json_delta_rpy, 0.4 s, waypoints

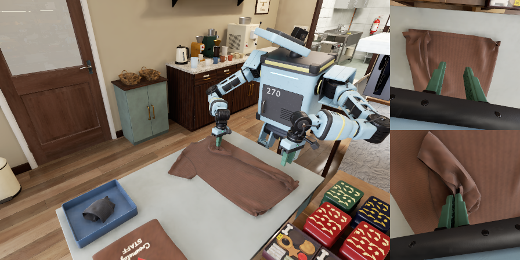R 418 -183 851, 12 1 -99, 99 0 12, 2. L 466 281 1020, 8 -2 -100, 98 -18 8, 33. Base. Camera 1288 586 1649, -56 -65 -51, -76 65 0

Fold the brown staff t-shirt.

{"right": {"position": {"x": 21.3, "y": 0.4, "z": 19.8}, "rotation": {"roll": -0.1, "pitch": 4.2, "yaw": 0.0}, "grip": 0.01}, "left": {"position": {"x": 0.0, "y": -0.1, "z": 0.0}}, "base": {"forward": 0.1, "left": -0.1, "turn_left": 0.0}}
